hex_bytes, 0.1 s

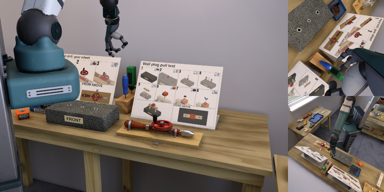R -105 218 1345, 62 78 3, -66 51 55, 48, tips 17 25 106, 24 108 114, 5 67 108. Base. Camera 557, 0 32 95, 100 0 0

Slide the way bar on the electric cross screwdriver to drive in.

8008008008008008006178008008008048417E580083E80F83A800802
